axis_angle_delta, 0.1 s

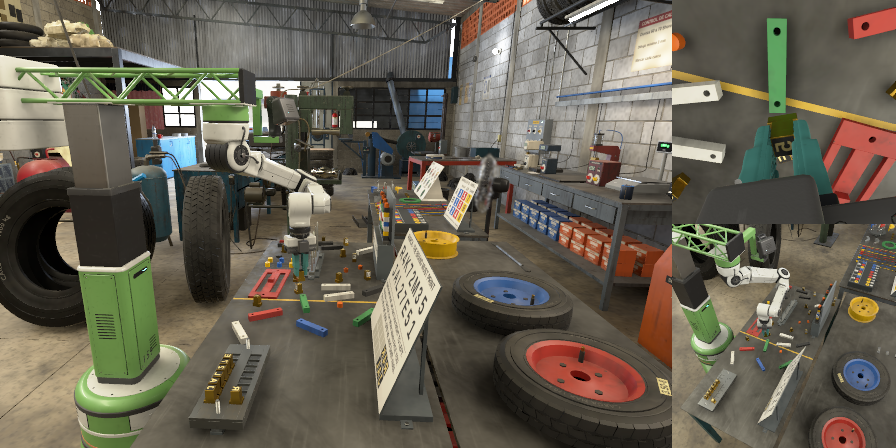R 563 -42 108, 1 0 -100, -90 -44 0, 17. Base. Camera 742 -1266 588, -5 97 -25, 100 5 1

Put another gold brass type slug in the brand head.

position: -1.5 -6.0 0.2; rotation: 0.01 0.00 -1.00 4.0; gripper: 0.0
base: 0.0 0.0 0.0
